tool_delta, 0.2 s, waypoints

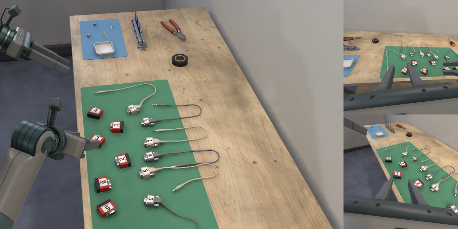R -203 819 817, 27 68 69, 92 5 -40, 52. L -297 743 1054, 82 57 6, 21 -21 -95, 43. Camera 908, 3 66 75, 100 -4 0

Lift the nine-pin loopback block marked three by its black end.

R509479546497495495500 L486572548507496502500
